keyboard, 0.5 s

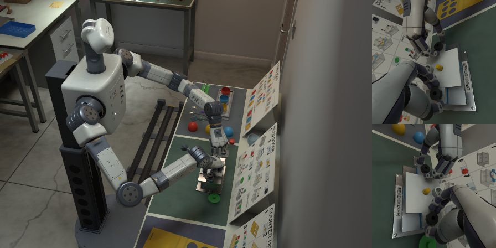R 130 1304 1193, 0 100 -1, 69 1 72, 30, tips 14 24 124, 23 69 125, 6 69 125, -9 40 60, -21 40 55. L 157 1303 1326, 0 100 0, -24 0 97, 30, tips 16 -24 124, 24 -68 125, 6 -70 125, -10 -41 61, -21 -40 56. Base. Camera 1405, 1 64 77, 100 -2 0

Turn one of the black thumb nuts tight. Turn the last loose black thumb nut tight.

R> s1 q56 ring 0 0 3 little 0 0 3 L> d1 q56 z2 index 0 -1 0 ring 0 0 4 little 0 0 1
